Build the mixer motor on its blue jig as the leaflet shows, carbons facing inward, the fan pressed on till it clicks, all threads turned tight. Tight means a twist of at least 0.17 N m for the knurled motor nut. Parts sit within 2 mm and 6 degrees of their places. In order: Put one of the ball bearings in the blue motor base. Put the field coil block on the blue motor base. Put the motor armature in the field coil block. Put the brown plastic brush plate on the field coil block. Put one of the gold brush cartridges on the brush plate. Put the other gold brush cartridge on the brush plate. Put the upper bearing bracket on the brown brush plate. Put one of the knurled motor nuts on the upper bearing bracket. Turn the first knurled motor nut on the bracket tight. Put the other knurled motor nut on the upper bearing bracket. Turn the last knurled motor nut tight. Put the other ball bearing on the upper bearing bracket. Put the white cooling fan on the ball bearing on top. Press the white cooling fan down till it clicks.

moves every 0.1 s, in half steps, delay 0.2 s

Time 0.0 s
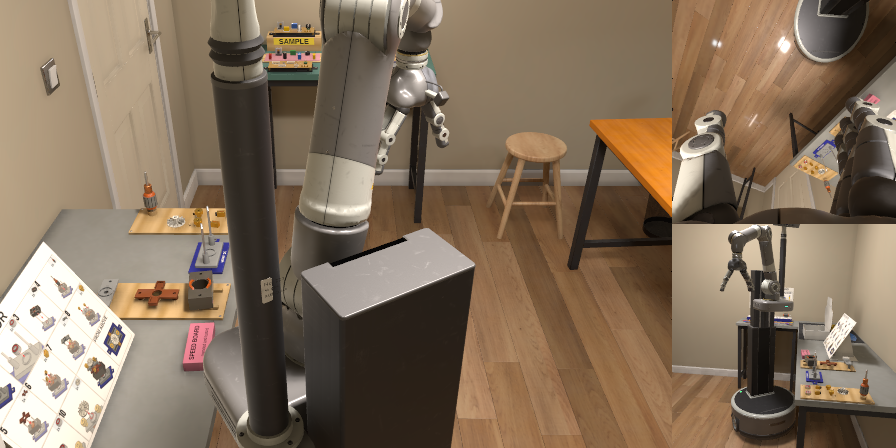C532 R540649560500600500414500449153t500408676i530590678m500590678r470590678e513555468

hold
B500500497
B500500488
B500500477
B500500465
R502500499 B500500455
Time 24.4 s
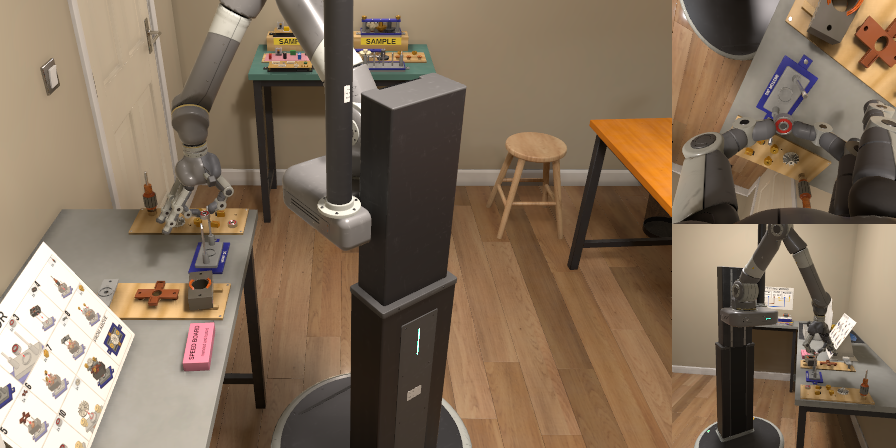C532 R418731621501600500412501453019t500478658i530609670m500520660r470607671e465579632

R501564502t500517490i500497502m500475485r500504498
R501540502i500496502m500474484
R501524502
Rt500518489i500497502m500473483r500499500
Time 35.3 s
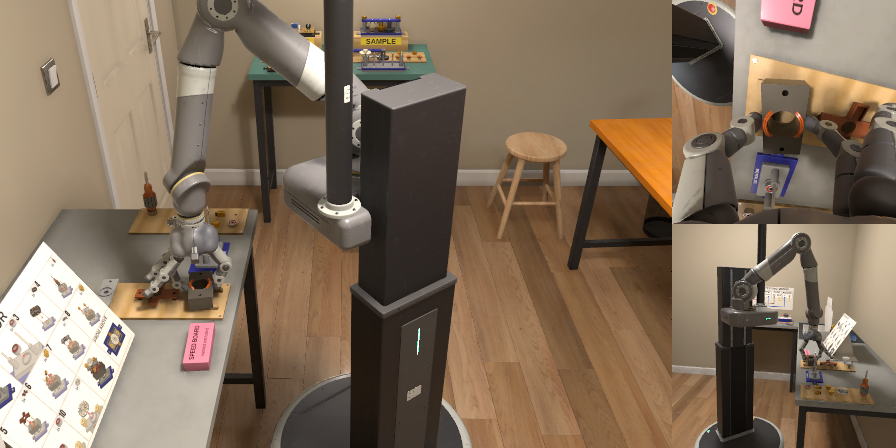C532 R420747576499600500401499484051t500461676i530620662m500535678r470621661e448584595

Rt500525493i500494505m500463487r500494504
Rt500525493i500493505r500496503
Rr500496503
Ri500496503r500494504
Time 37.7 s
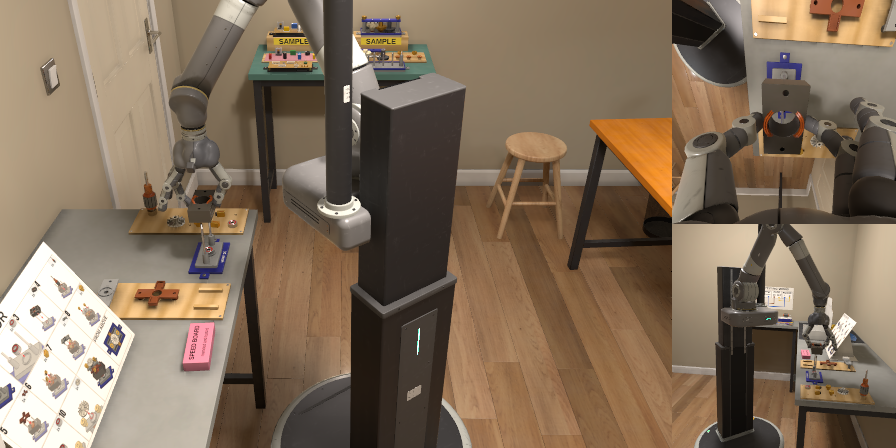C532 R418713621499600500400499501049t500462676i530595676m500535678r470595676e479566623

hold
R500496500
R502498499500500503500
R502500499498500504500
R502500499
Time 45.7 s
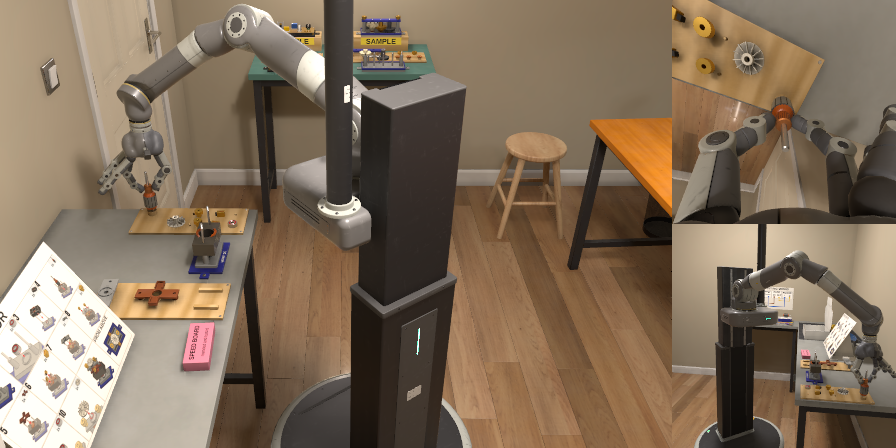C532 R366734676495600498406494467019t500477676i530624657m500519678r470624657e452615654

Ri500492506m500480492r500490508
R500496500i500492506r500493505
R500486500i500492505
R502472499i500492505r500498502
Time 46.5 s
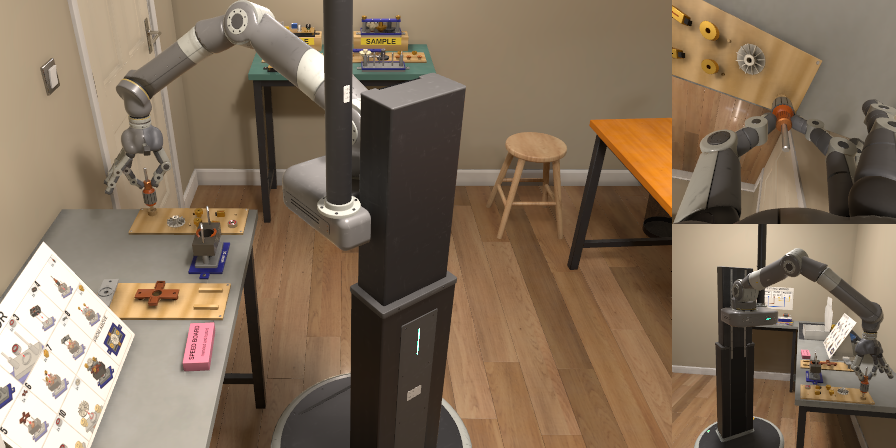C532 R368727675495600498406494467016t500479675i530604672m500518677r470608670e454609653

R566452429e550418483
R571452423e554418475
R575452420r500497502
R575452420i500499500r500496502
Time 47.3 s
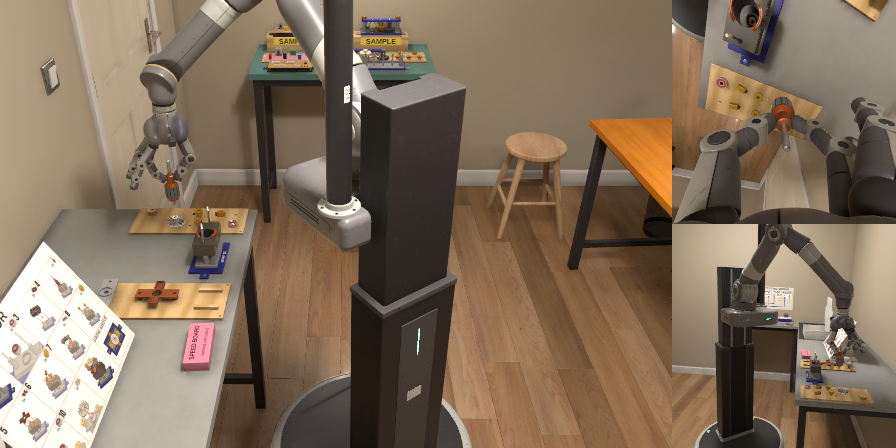C532 R398707643494600499406494467016t500479675i530596676m500518677r470599675e477574638

R571478423
R566498429
R549530446
R531558465
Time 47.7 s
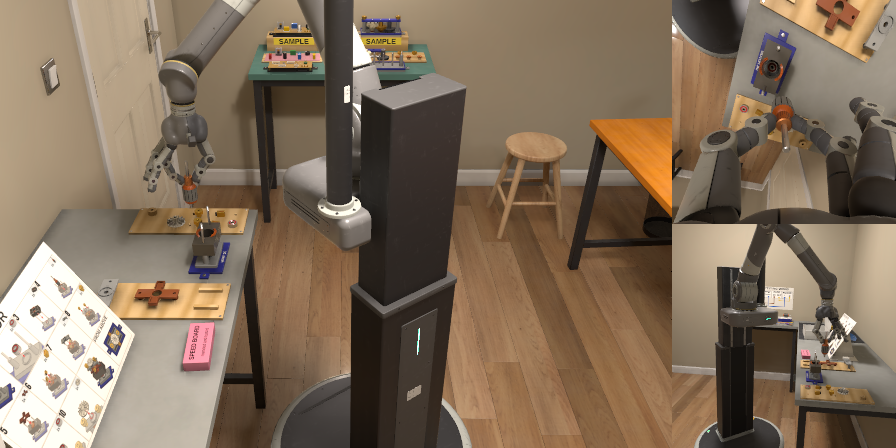C532 R412702627494600499406494467016t500479675i530594676m500518677r470598675e487564626

R515566483
R503560495
R502540499
R500522500
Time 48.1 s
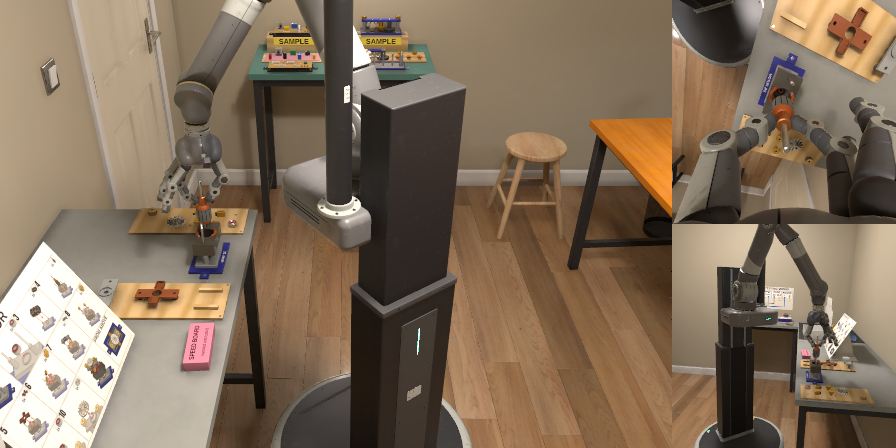C532 R418716621495600498406495467016t500479675i530594676m500518677r470598675e480568628

R500508500
hold
hold
hold
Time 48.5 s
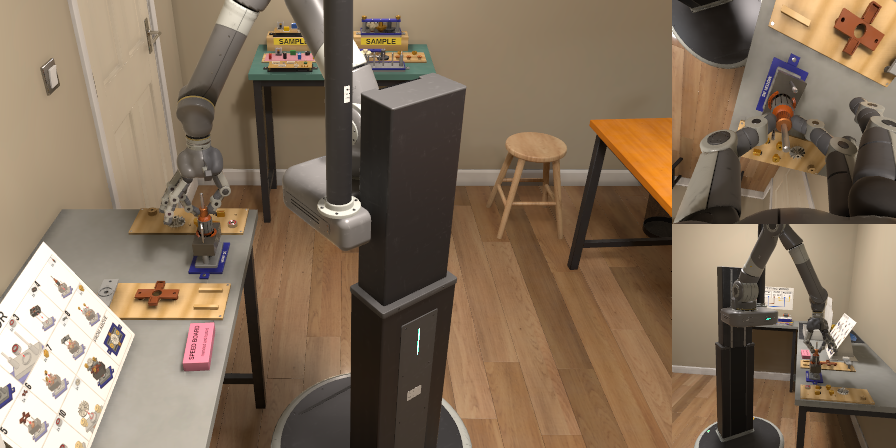C532 R418720621495600498406494467016t500479675i530594676m500518677r470598675e477570629

hold
hold
hold
hold
hold
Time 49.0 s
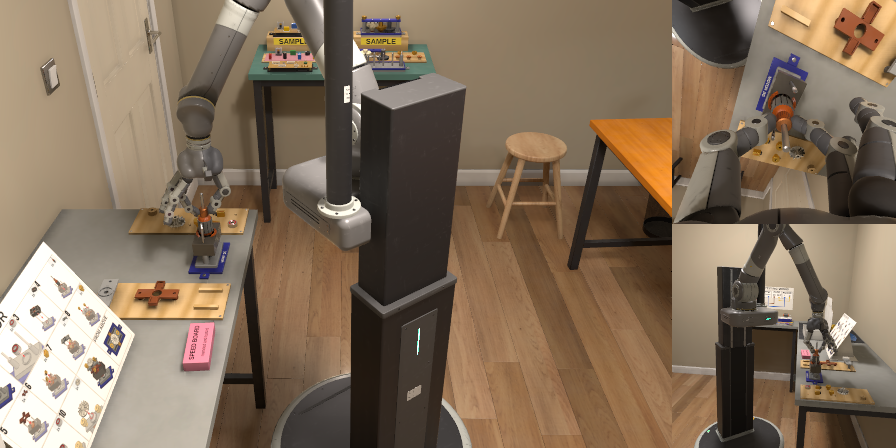C532 R418720621495600498406494467016t500479675i530594676m500518677r470598675e477569629

R501498502
R501502502
R502506499
R502508499
R500508500
R500508500
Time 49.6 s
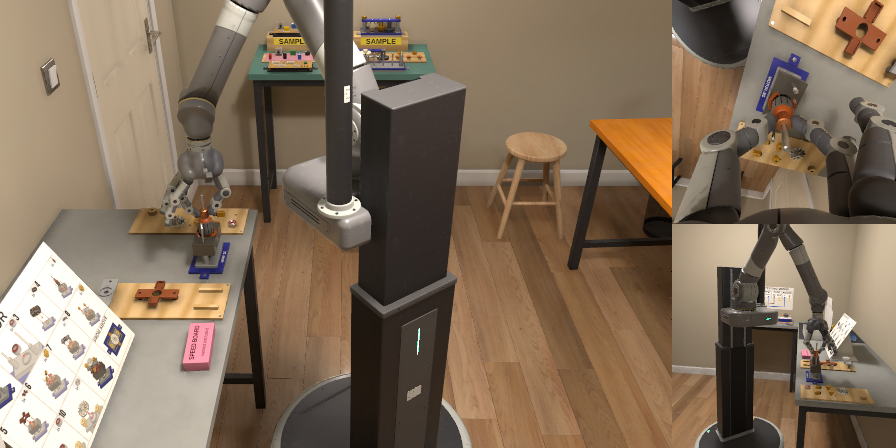C532 R418722621495600498406494467016t500479675i530594676m500518677r470598675e476570629

R500508500
R500508500
R500508500
R500508500
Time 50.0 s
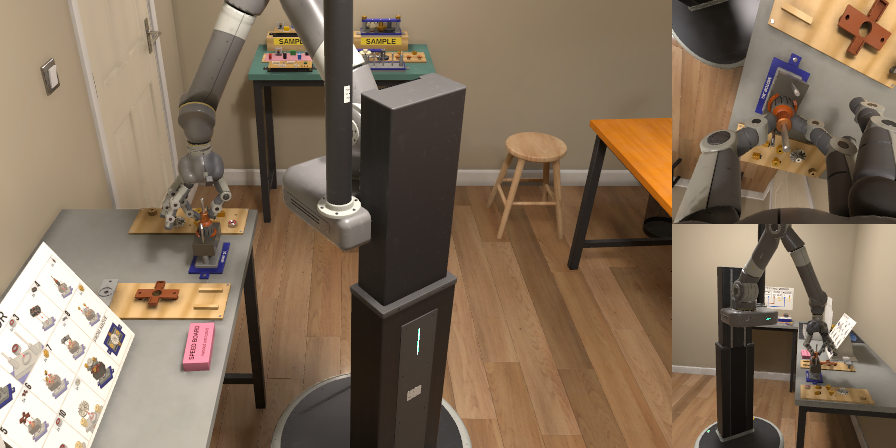C532 R418724621495600498406494467016t500479675i530594676m500518677r470598675e474572629

R500508500
R500506500
R503506500
R503508500
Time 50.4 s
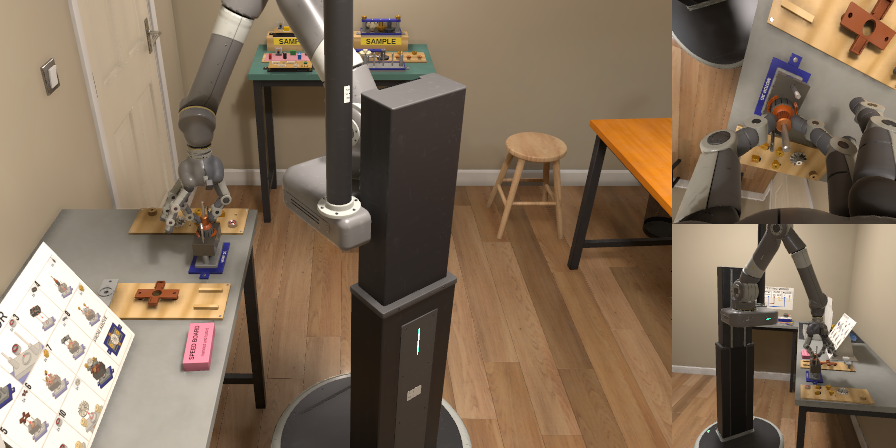C532 R417727621495600498406494467016t500479675i530594676m500518677r470598675e472573630

R502508499
R499508498
R500508500
R501508502
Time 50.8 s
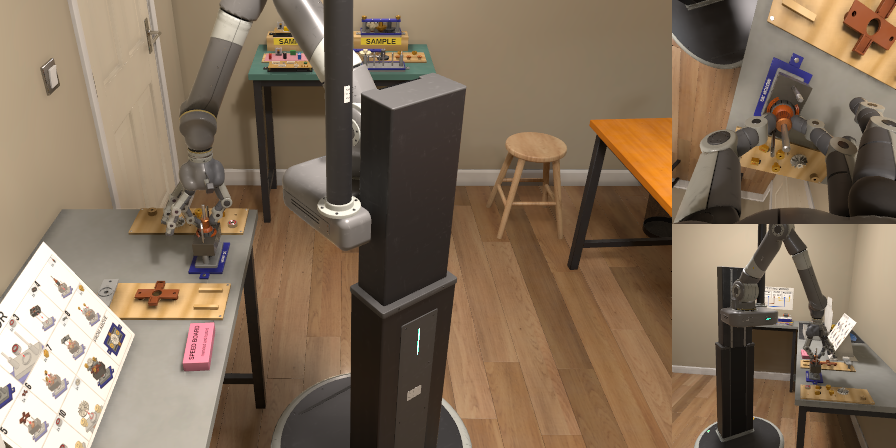C532 R418729621495600498406494467016t500479675i530594676m500518677r470598675e470574630

R500508500
R500506500
hold
hold
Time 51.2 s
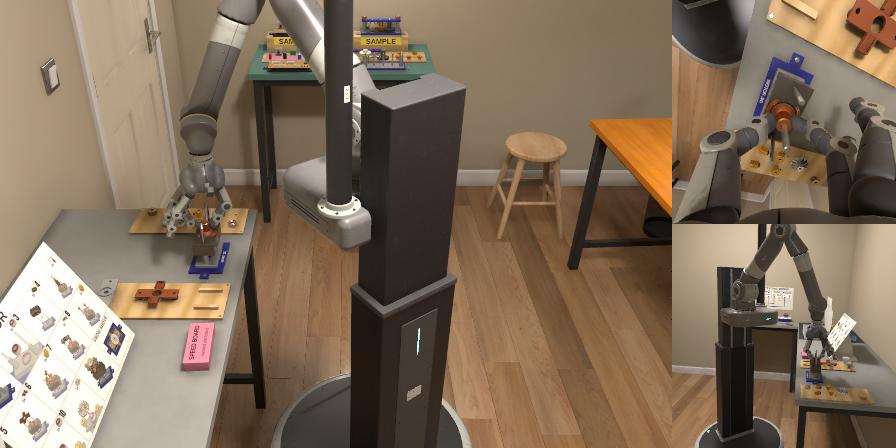C532 R417731621495600498406494467016t500479675i530594676m500518677r470598675e468576630

R502504499t500508497m500488496r500499500
Rt500501499m500498499r500499500
Rt500499500m500501500r500501500
R501502502t500497500m500502500r500501500
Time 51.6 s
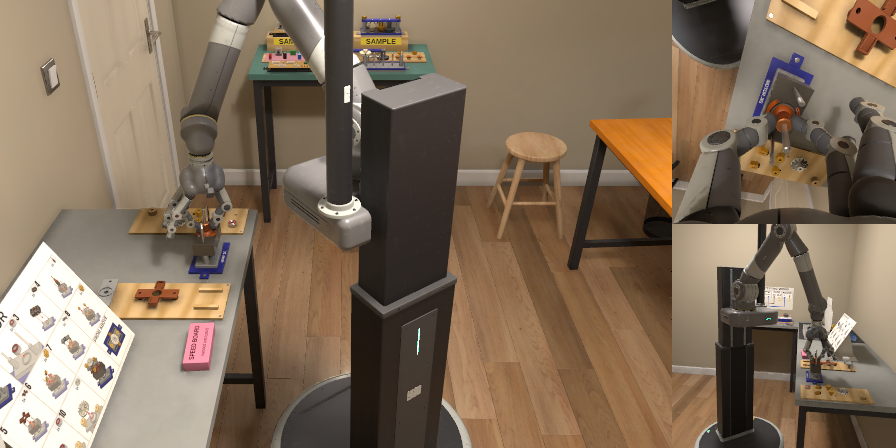C532 R418731621495600498406494467017t500478675i530594676m500519678r470597676e468576630

R501488502t500496500m500503500
R500470500500502500500t500493500i500506498m500506500r500504498
R495458491500518500500t500486500i500518491m500515500r500514492
R491454482498538501500t500479500i500520489m500522500r500515491
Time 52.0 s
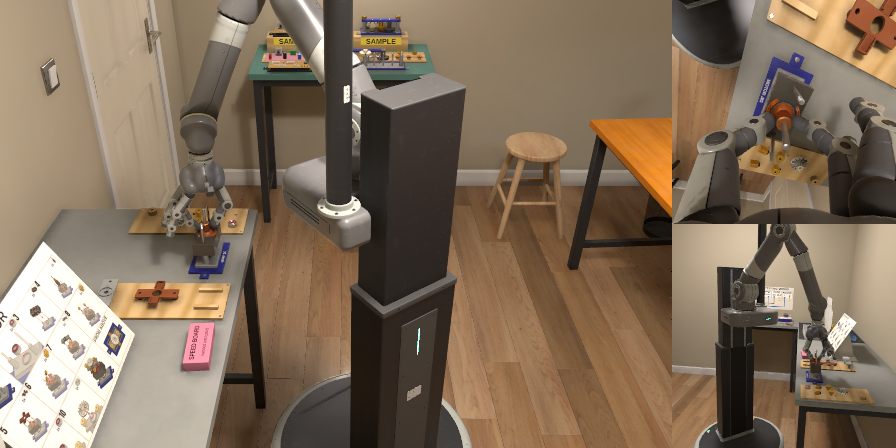C532 R418728621495600498405494468025t500474675i530595676m500523678r470599675e470574630

R484462470498566501500t500474500i500518488m500526500r500512492
R480476459500586500500t500472500i500514490m500527500r500506495
R478486456500592500500t500471500i500510492m500527500r500512490e481490438
R476492457500594500500t500478500i500506495m500520500r500513489e481496444
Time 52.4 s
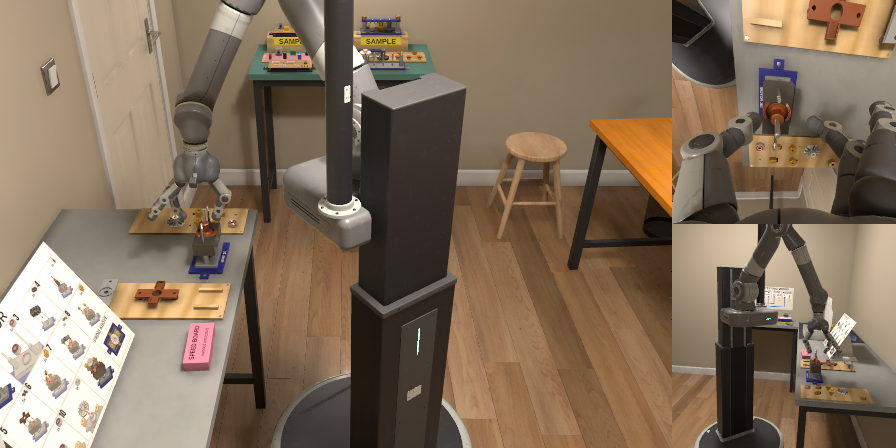C532 R414720613493600501403493523087t500445676i530620661m500555678r470612667e472569619

R478496459498596501500
R476498457498596501500r500505496
R475498456498598501500i500501499r500504496
R475496456498598501500r500502498
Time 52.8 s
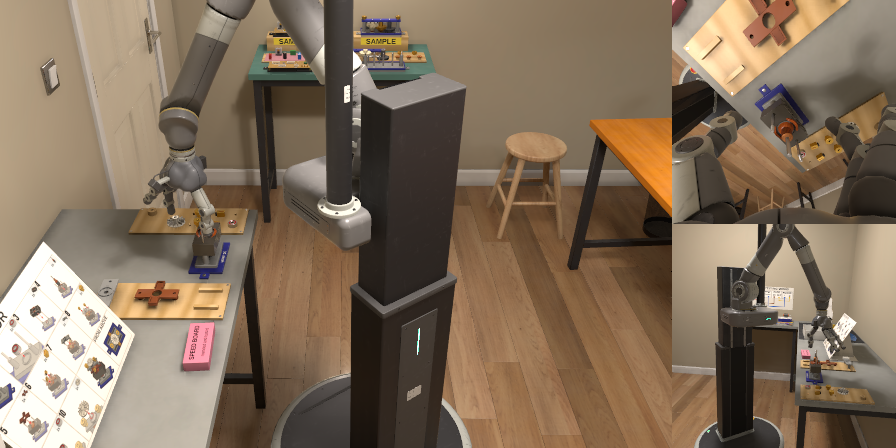C532 R408719604495600504445494583118t500428676i530624658m500570678r470623659e468568606

R477496455498598501500
R476496457498598501500
R475498456498596501500
R476498457498596501500
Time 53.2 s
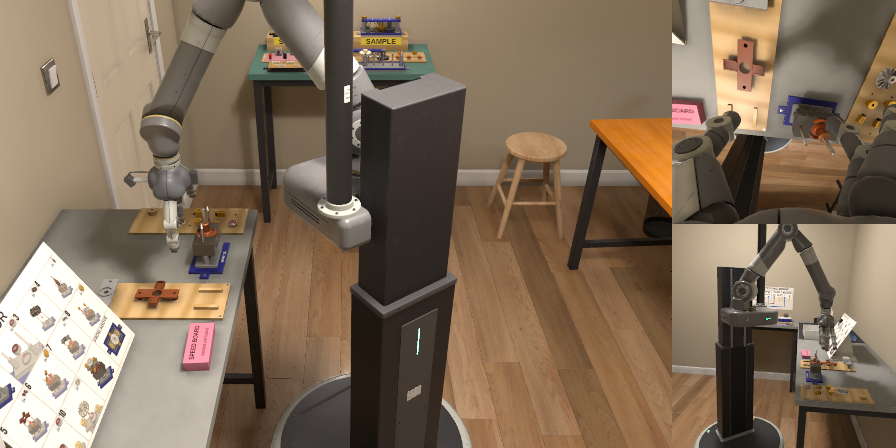C532 R404719595498600505509495599119t500428676i530625657m500570678r470625657e464570593

R476498457498598501500
R476498457497598500500
R476510457497596500500
R476524460497592502500
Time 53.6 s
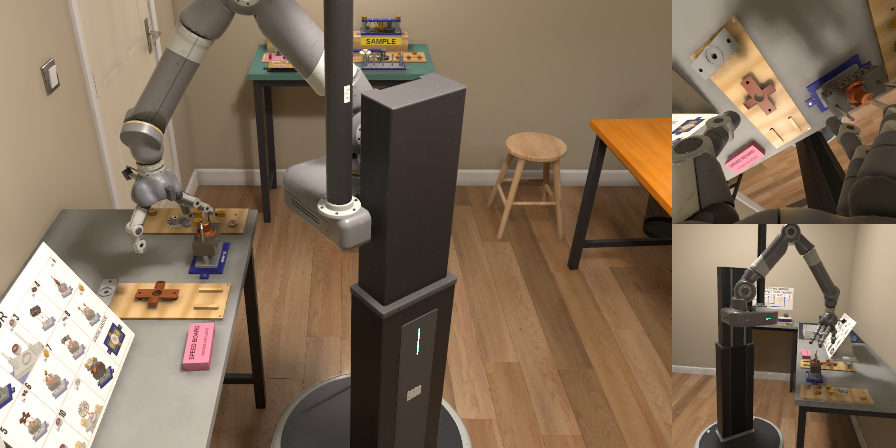C532 R398718585502600504575496566120t500427676i530625657m500570678r470625657e461573582

R480552465497580502500
R485576471498566501500e456554454
R491586482498544501500e457560450
R494582489498522501500e464558457
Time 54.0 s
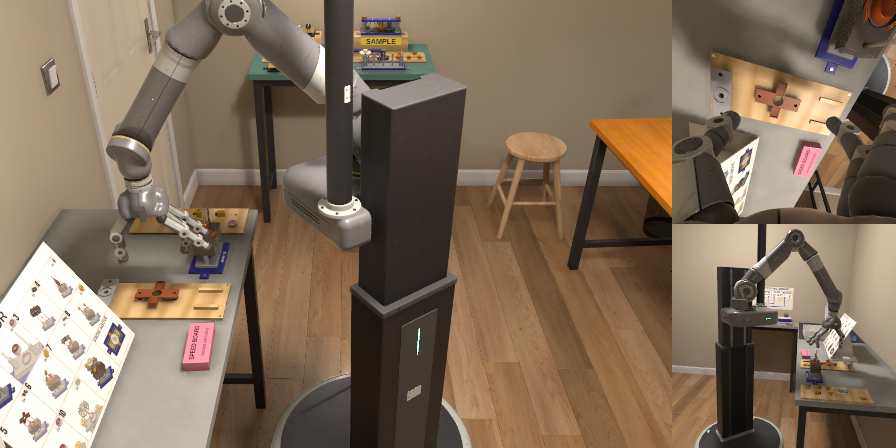C532 R394729577503600501600497508120t500427676i530625657m500570678r470625657e453583571

R500560497e475544471
R501536502500500503500e486524486
R501516502e493510495
hold
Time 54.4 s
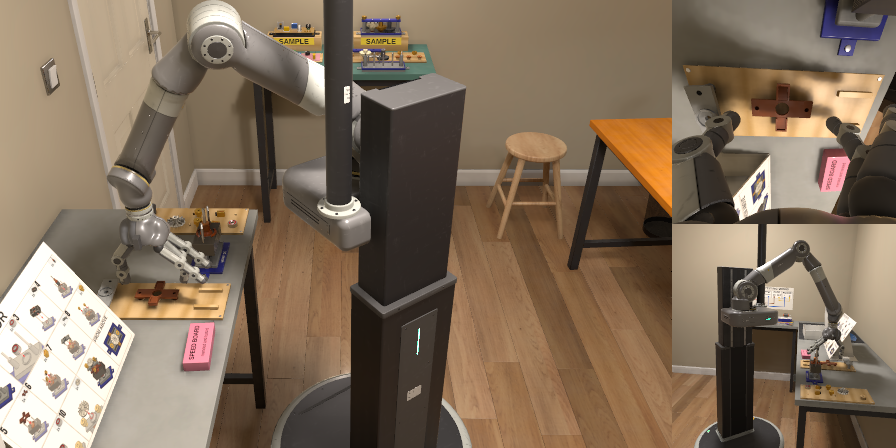C532 R393743576502600500600498498120t500427676i530625657m500570678r470625657e447593564

R501500502500500500500
hold
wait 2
R500508500t500506500m500496500
R500518500
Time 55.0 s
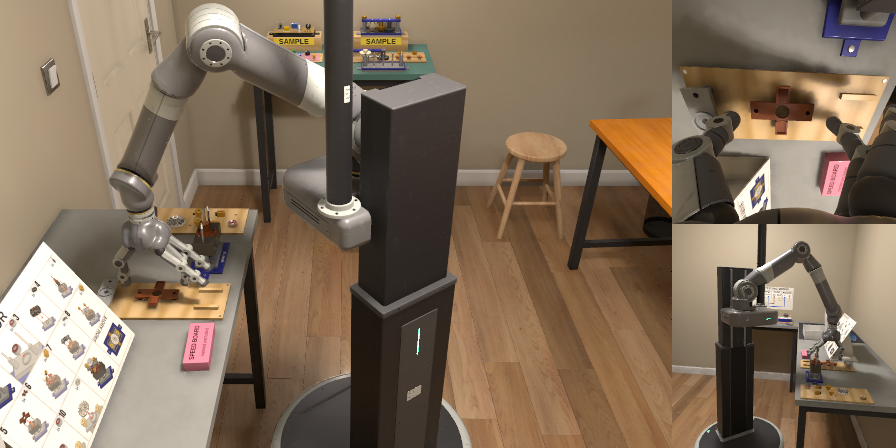C532 R393743576502600500600498498120t500427676i530625657m500570678r470625657e447593564

R499530498t500505500m500496500
R497538500m500495500
R500532500
R501520502t500502500m500495500
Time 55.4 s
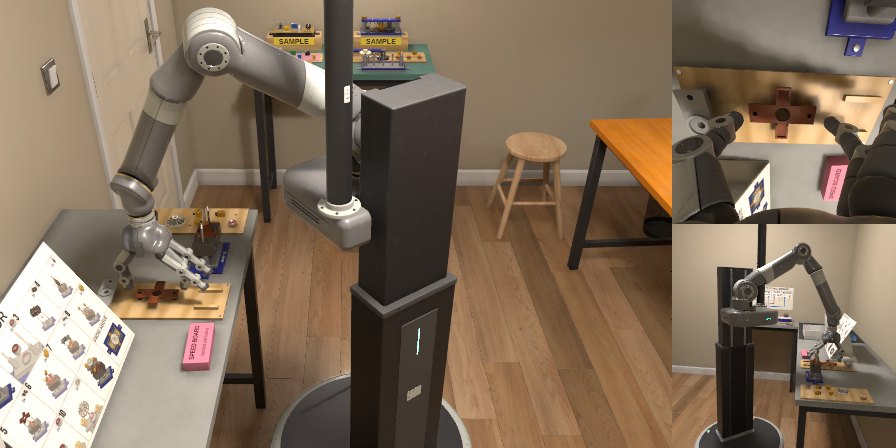C532 R393748576502600500600498498111t500432676i530625657m500566678r470625657e444597564

R500508500t500503500m500495500
Rt500503500m500495500
Rt500504500m500495500
Rt500499500m500499500
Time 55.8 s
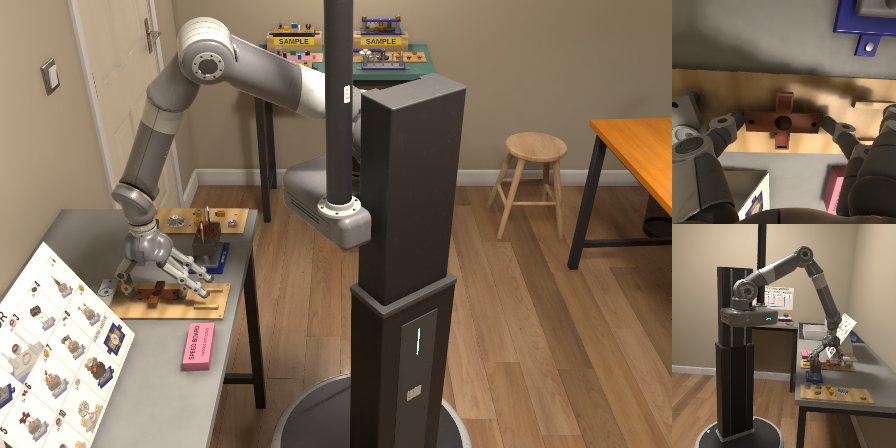C532 R393752576502600500600498498102t500434676i530625657m500560678r470625657e442599564

Rt500502500i500499501m500495500r500498501
Rt500506500i500493506m500490500r500494505
Rt500509501m500487500r500493506
Ri500492506r500492506
Rt500510501i500492506m500486500r500492506
Rt500510500i500492506r500492506
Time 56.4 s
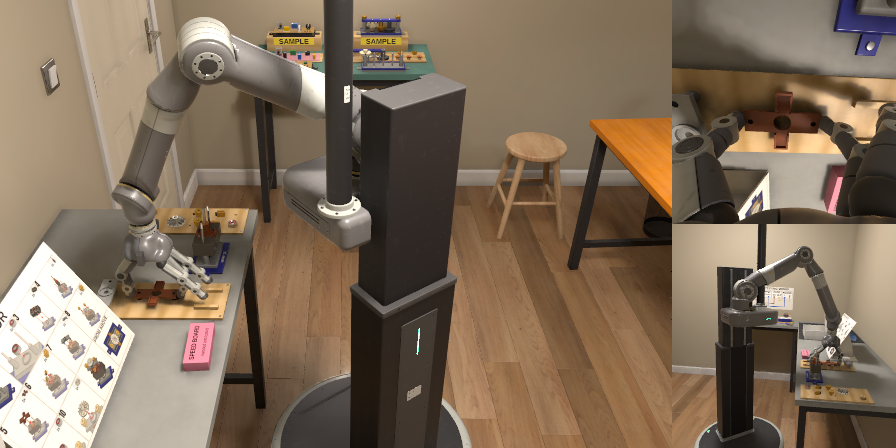C532 R393752576502600500600498498100t500435676i530618663m500558678r470618663e442599564

Ri500492505r500492505
R501498502i500492505r500492505
R501484502i500492505r500492505
R501466502i500492505r500492505
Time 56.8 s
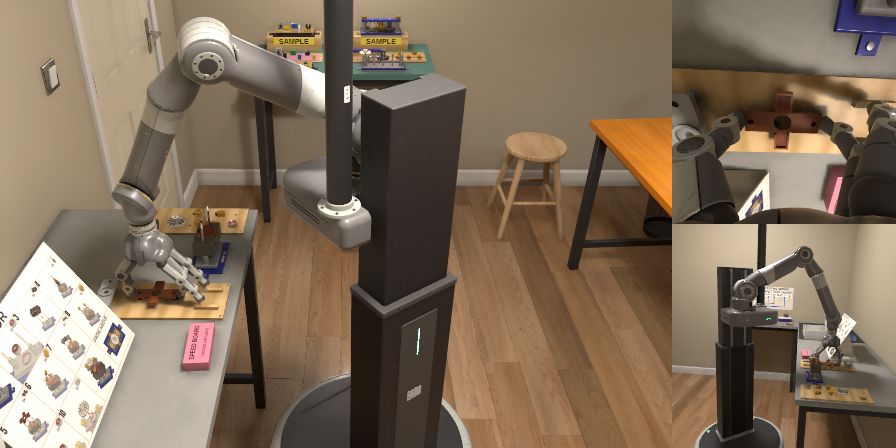C532 R393752576502600500600498498099t500436676i530608669m500558678r470608669e443599564

R501438502500498500500i500492505r500492504
R502412503500496500500
R508396514500486500500r500495502
R516392526500474500500
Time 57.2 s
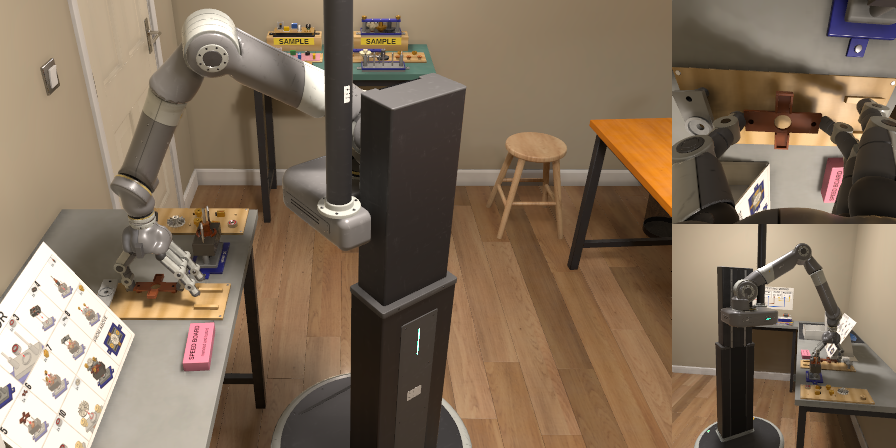C532 R393742576501600500600499499099t500436676i530600674m500558678r470599674e449590564

R522404541502460499500
R531420555500446497500
R535442564500436497500
R539458571502430499500
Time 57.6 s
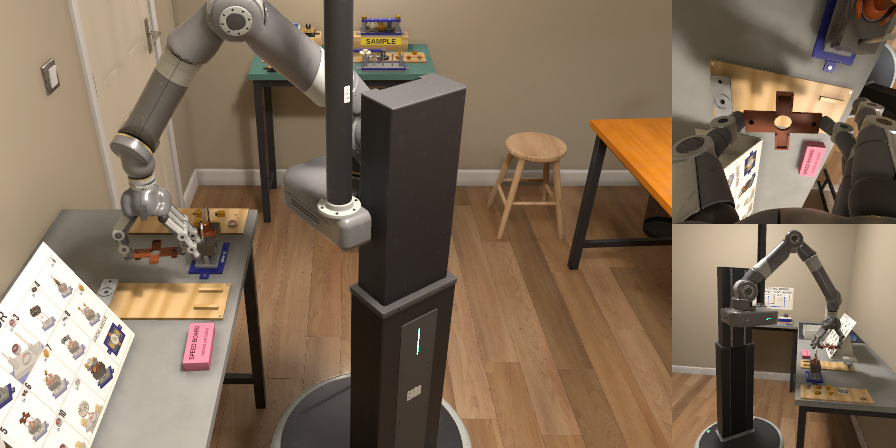C532 R398718585501600500596499529099t500436676i530598676m500558678r470596676e462575573

R540470573500428500500
R540476573499428498500
R540480573500426497500
R540482573502426499500
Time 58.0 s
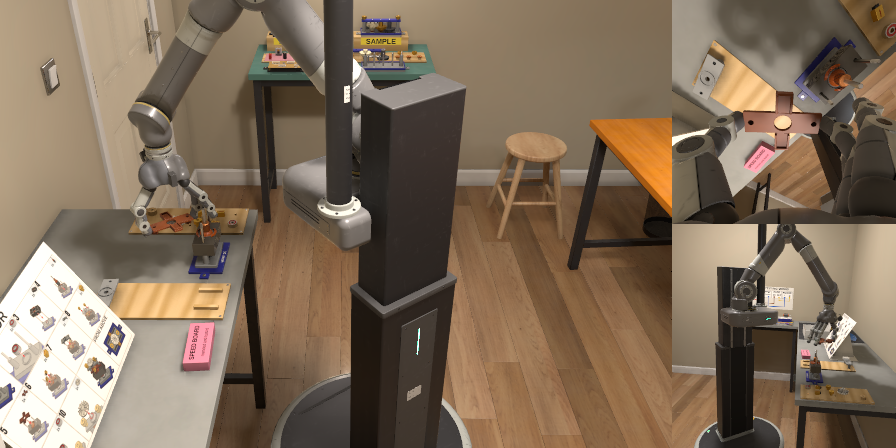C532 R406711599500600501571499570099t500436676i530598676m500558678r470596676e470567586

R540492570500428500500
R538506567500432500500
R528526552502450499500
R516538530502470499500
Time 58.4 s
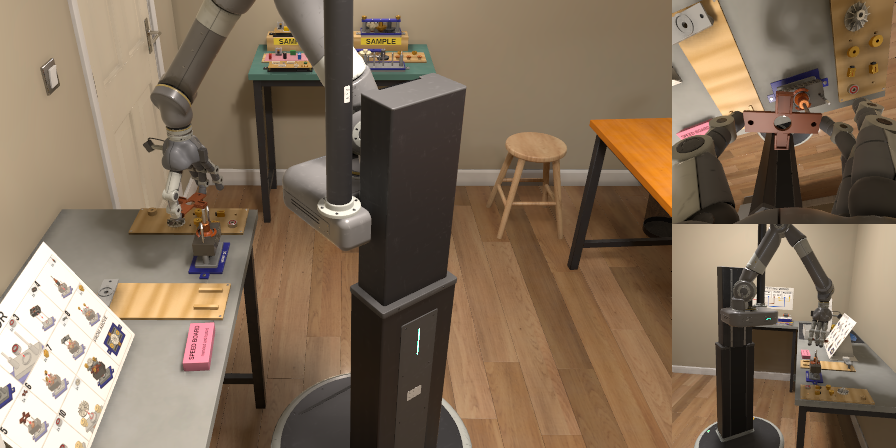C532 R415709615500600501522499597099t500436676i530598676m500558678r470596676e475563597

R507536512500486500500
R504524505500496500500
R502512503
hold
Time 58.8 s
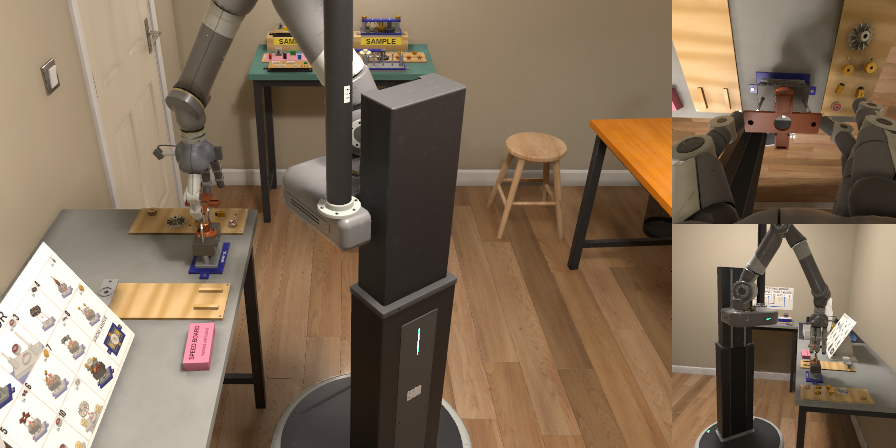C532 R418716621500600502501498600099t500436676i530598676m500558678r470596676e471566601

hold
hold
hold
R500502500
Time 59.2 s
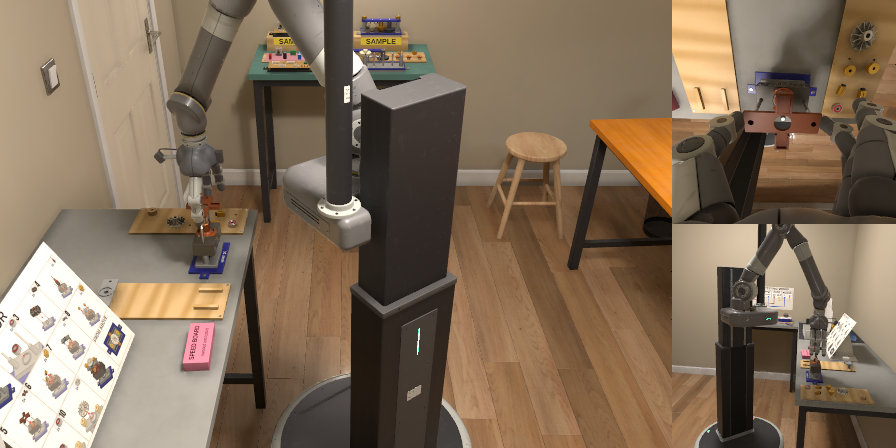C532 R418717621500600502502498600099t500436676i530598676m500558678r470596676e471566601

R497504500503498500500
R497508500
R500510500502498499500
R501510502
R500510500
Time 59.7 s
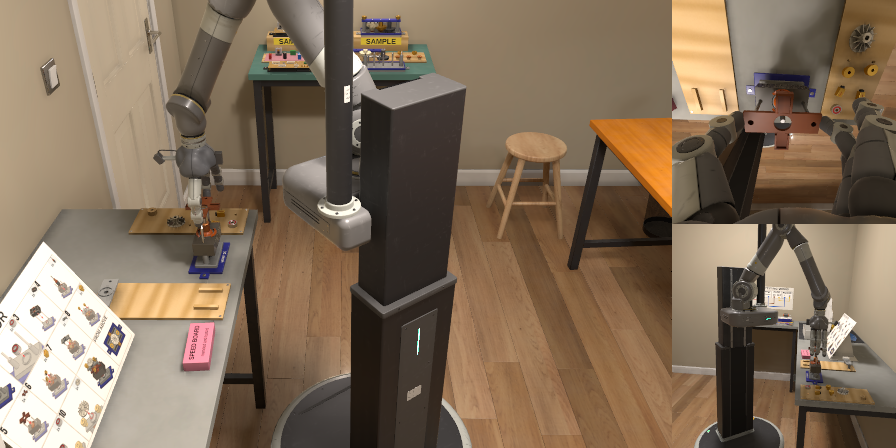C532 R417718621500600503501497600099t500436676i530598676m500558678r470596676e469567600

R502510499
R500506500
R500502500
hold
